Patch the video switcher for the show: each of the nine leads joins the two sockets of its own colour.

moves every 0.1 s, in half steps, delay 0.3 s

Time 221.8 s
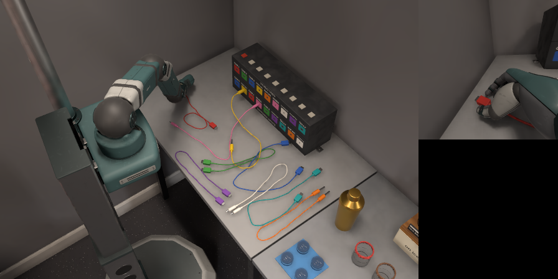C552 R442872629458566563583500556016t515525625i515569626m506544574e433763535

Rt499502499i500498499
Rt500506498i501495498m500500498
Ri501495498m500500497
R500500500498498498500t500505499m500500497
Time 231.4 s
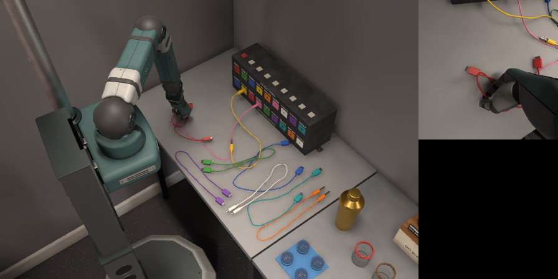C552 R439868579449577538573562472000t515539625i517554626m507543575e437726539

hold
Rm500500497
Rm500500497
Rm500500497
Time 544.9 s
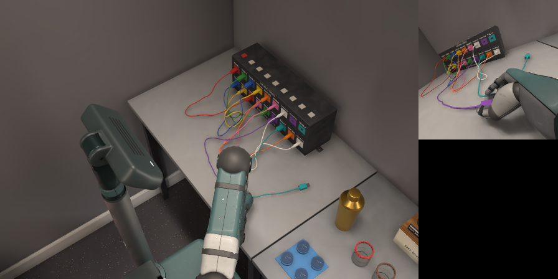C552 R498871475457544579588500548017t515524624i515571626m506543574e499764433

Rt500503500
Rt500503500i500497500
R500500500t500503500i500495500
Rt500503500i501495500
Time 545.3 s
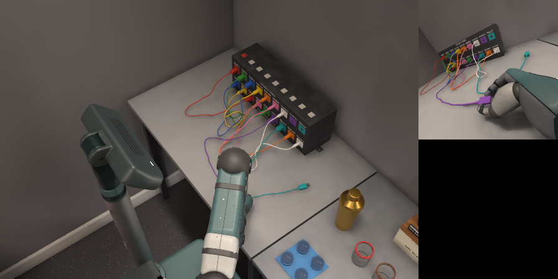C552 R498872475457544579588500548010t515529624i515565626m506543574e499765434

Rt500501500i500498500
Rt500505499i500495498m500500499
Rt500506498i500494497m500500497
R500498502491498495500t500508498i501492498
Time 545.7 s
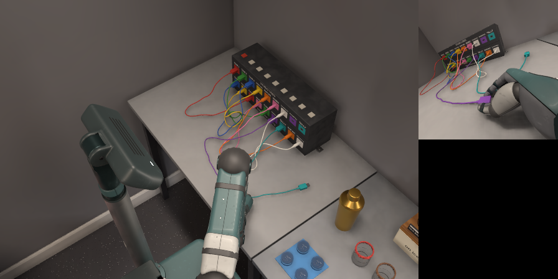C552 R498872475457544579588500548008t515530625i516562626m506543574e499765434

R499496504476492485500m500500497
R499494506461484475500m500500497
R499494508452476468500m500500497
R497494510449466461500
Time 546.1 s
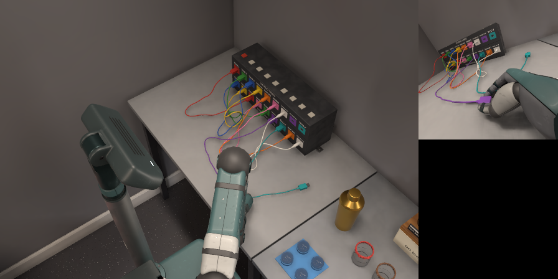C552 R498872476457552574586500550007t515530624i515561626m506543571e499760432

R497496510449458457500m500500497
R495498509452446451500
R493500509457434446500
R491502507465424443500t498507498m500501498
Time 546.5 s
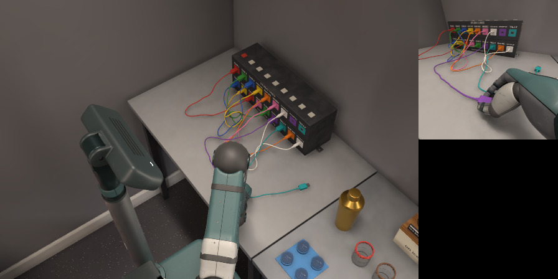C552 R498872477463584540572499570007t517530624i516561626m507543568e496742422

R487502504476416438500
R486504502486410436500
R486506498496410435500
R485508494507414434500
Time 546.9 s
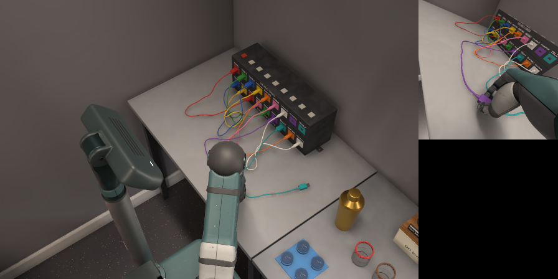C552 R498872477494600503524499597007t516531624i515561626m507544565e493736418

R487510490516422436500
R489512489526434439500
R491512489532446444500
R493512489533458450500
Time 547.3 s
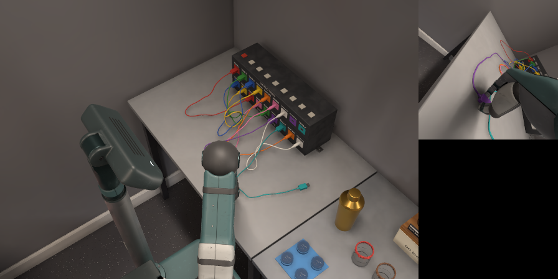C552 R497871477533594512467499595007t515531624i515561626m507545565e490737418

R495512491531470460500
R497508494523482475500
R498506498511492489500
R500504498502498496500
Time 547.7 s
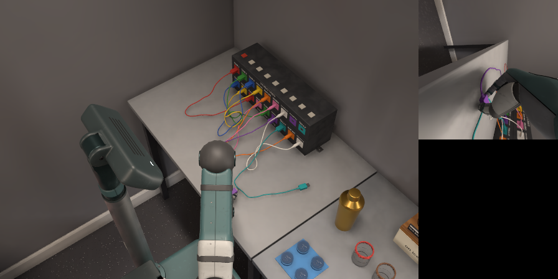C552 R496872476556566550433500575007t515531624i515561626m507544565e488746426

hold
R500502500
Rt501512497i502488496
Rt501517495i503483494
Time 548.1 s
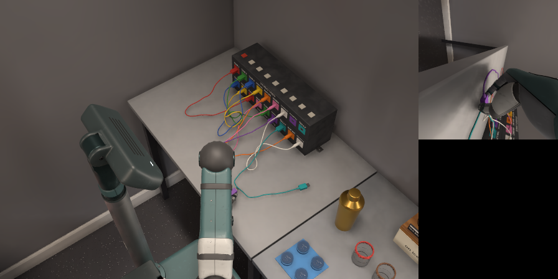C552 R496872476558560555431500572007t515531624i515561626m507544565e487749427

R500492500t501518495m500500499
R500472500i503482494m500500498
R507440505500502500500t502517495
R521410513500506502500i503482493
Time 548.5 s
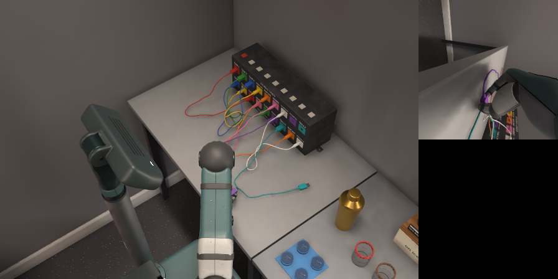C552 R496872476558560555431500572006t515531624i516561626m507545565e487748427

R535394523500508502500
R545394528500510500500
R553406541500512500500
R563426557500514502500
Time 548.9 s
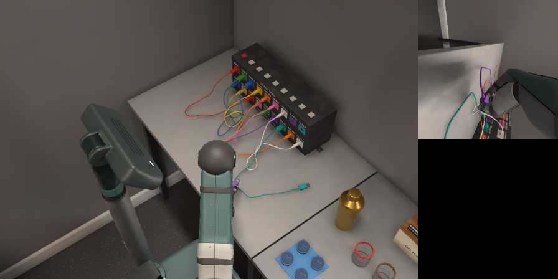C552 R500855479559561553433500575006t515531624i516560626m507545563e489733415

R571450572500514502500
R578466585500514500500
R581476589500512500500
R581478589500512500500
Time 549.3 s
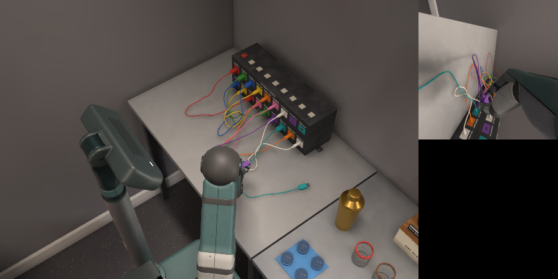C552 R513838490563561547441500580006t515531624i516560626m507544563e492724404

R581488589500512502500
R577504589500510502500
R575522588502508500500
R573534588502508500500
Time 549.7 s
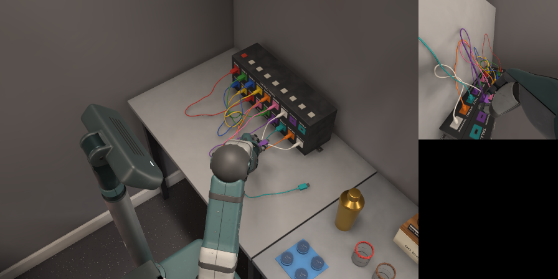C552 R530834509567562541448500586006t515531624i516560625m507544563e498730410

R565534575502506500500
R547526555500504500500
R528514530
R511506511
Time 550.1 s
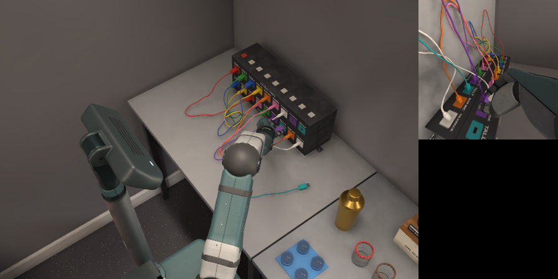C552 R546839527569563536454499589006t515531624i516560625m507544563e505744421

R502502502502500500500
R498502500502500500500
hold
Rt504518494i503484494
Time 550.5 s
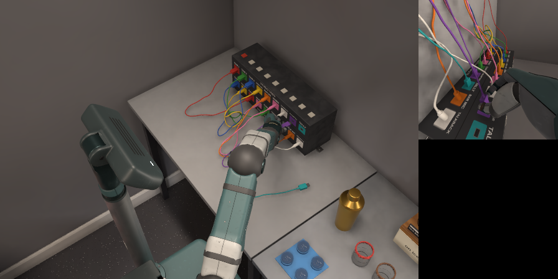C552 R550841531569563535455500589006t515531624i516560625m507544563e507749424

hold
hold
R501498504495502505500
R501496508493506511500
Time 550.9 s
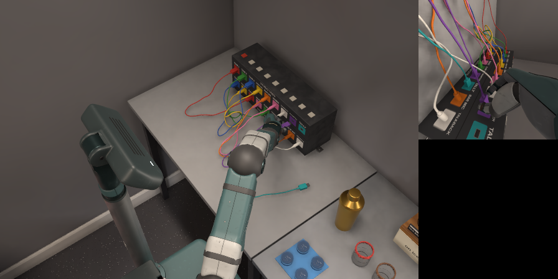C552 R550841531569563536455499589006t516531624i516560626m507544563e507749424

R501496510492506513500
R501498510492506513500
hold
hold
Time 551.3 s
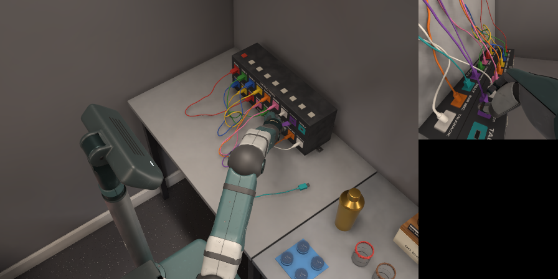C552 R550841532567567532457500590006t516531624i517561626m507544563e507749424

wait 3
R502498502
R504498502
R506500503
R506500503
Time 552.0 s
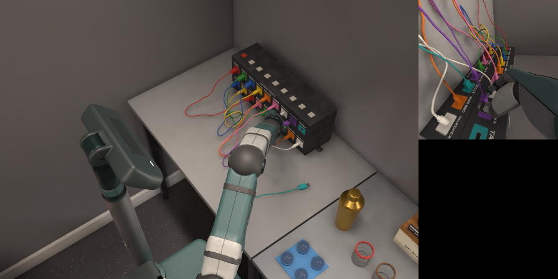C552 R550841533564571529459500591006t516531624i517561626m507544563e508751424

R504500502
R502500502
R502500502
R502500502
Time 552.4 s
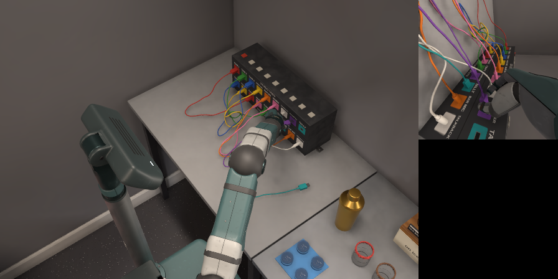C552 R551841534564571528459501591006t516531624i517561626m507544563e508751425

R502500502500500500500
R504498502
hold
R504500501
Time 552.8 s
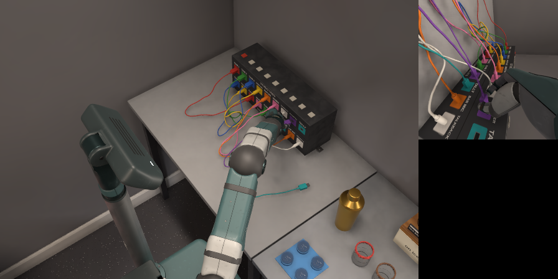C552 R551841534564571528459501591006t516531624i517561626m507544563e508752425

R504502499505496491500
R504502497509490481500
R505502495511488475500
R505502495512488473500
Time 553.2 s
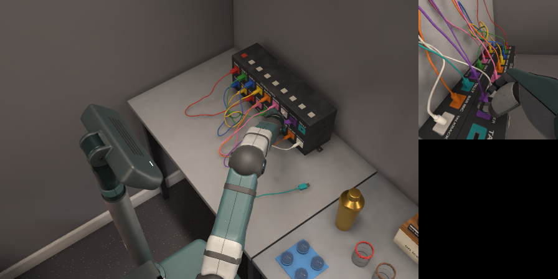C552 R552841535565570529459501591006t517531624i517560626m507544563e508752425

R505502495512488473500
R502502496511490475500
R502500498506494485500
R502498500503498494500t500517494
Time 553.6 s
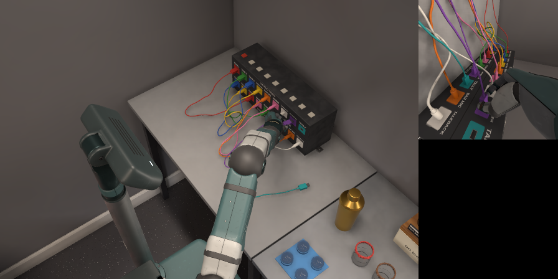C552 R552841534573555540451502587006t518531624i517561626m507544563e508752425

hold
hold
hold
R500496502
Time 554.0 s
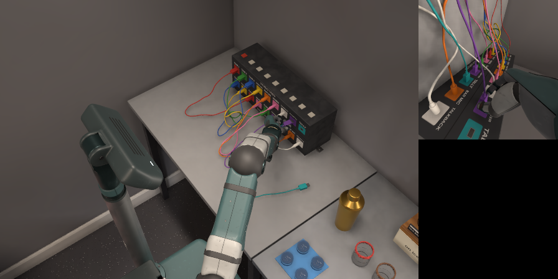C552 R552841534576547544448503585006t518532624i517561626m507544563e508752425

hold
R500496502t499517495i502483494
R502498502
R504498502
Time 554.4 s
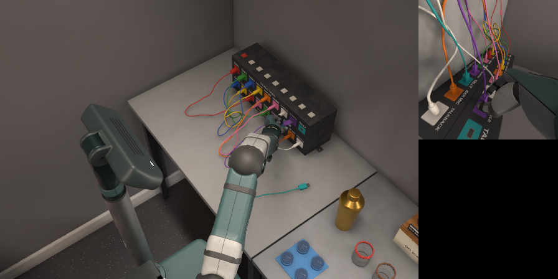C552 R552841534576547545448503585006t518531624i517561626m507544563e508752425

R506498501
R508498501t498517494
R508496499
R508496499
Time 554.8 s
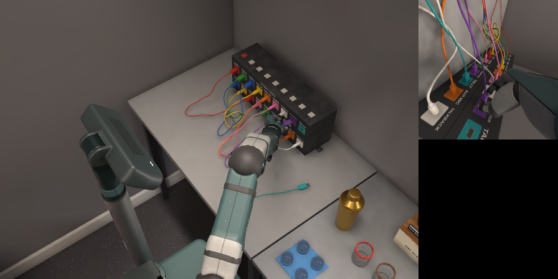C552 R552841534576547544448503586006t518531624i517561626m507544563e508752425

R508498499
R508498499
R508498499
hold
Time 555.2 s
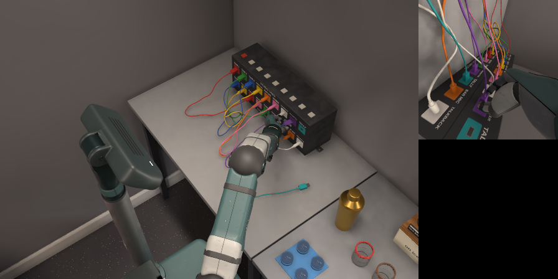C552 R553841534576547544448503586006t518532624i517561626m507544563e508752425

hold
R508498499500500500500
R510498497t497516495
R511498495
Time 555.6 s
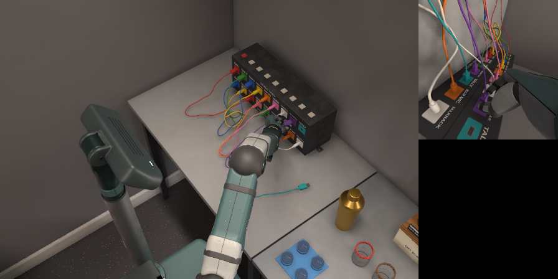C552 R553841534577547544448503586006t518532624i517561626m507544563e508752425

R513498496502502500500
hold
hold
hold
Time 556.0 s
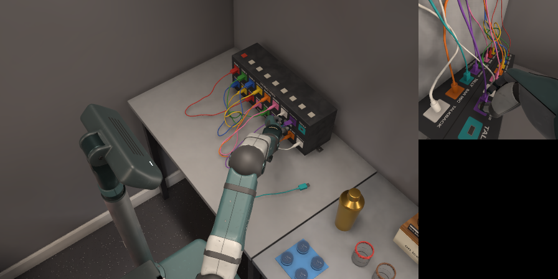C552 R553841533577547544449503586005t516532624i517561626m507544563e508752425

hold
R518498500
R522498501500502498500t501522492i503476490
R522496501t501523491i503475489m500501500
hold
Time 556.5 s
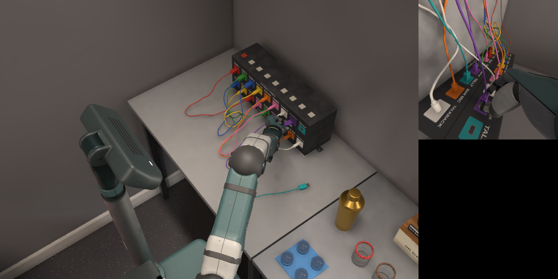C552 R553841533577547544449503586005t516532624i517561626m507544563e508752425

hold
hold
R524500501t501525490i503470487
R530500502500504500500t501528488i503467485
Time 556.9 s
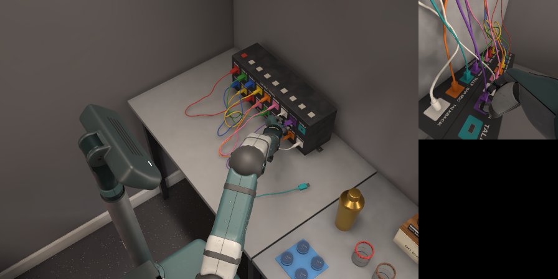C552 R554841533577547544449504586005t517533624i519562626m507545563e509752425

R530500502t502529487i504467484
hold
R518500498
hold
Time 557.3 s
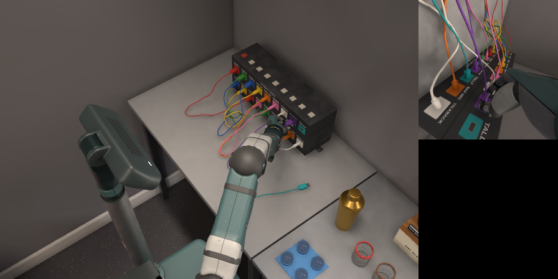C552 R555841533577547543450504586005t517534623i515563626m507545563e509753425

hold
R516500498
Rt502533484i507461479
R508500501500500500500t503538479i509456473
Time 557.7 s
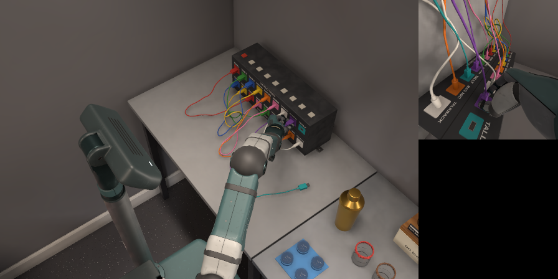C552 R556841533577547543450504586004t517535623i516563626m507545563e509753425

R500500502t502531485i506464482
R498500502500500500500t501511496i502487496
R500500500500500500500t500499500i500502501
R500500500t500498500i499504500
Rt500496500i499506500
Rt499493500i500507499m500498503
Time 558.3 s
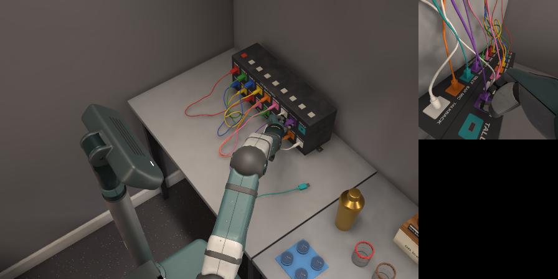C552 R555841534577547543449504586006t518533624i516563626m507545563e509753425

Rt498492500i500505499m500499504
Rt498495500i500501499m500498507
R500496498m500499507
R492474485m500500506
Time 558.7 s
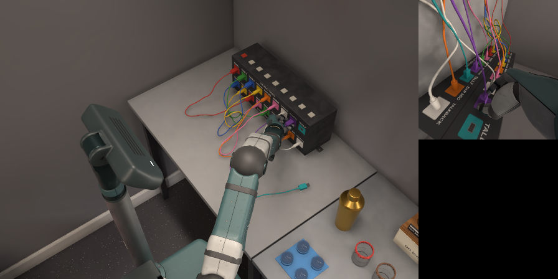C552 R555841534577547544449504586016t517526624i516570626m507544565e509753425

R485450464m500501504
R481440431m500500502
R482450405498504502500t500501500
R490478392496510514500t501509499i501492499m500500499
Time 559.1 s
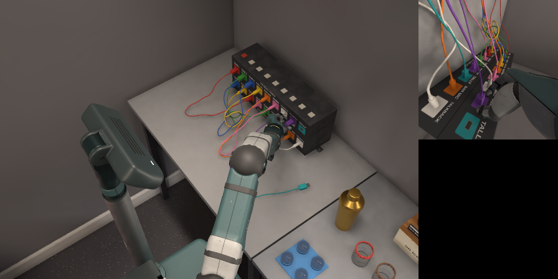C552 R553835530577547544449503586018t515524624i515570625m507543573e507747422

R501510387493518525500t500504500i500496500m499500500
R512538391489528539500t500512497i501488497m500500498
R520556396485536551500t499495501i499505501m500500501
R529566399485544555500i499506501
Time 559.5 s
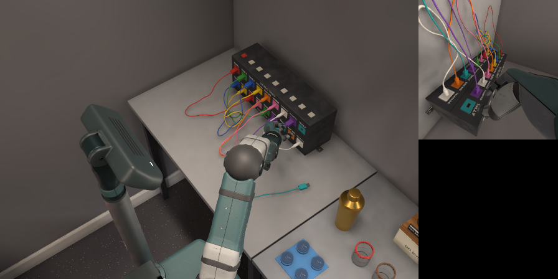C552 R550830508575555538455501589010t516529623i516565625m507543573e505732410

R538570408487546551500
R547580432489542541500
R552586458492532527500
R546576484496520514500
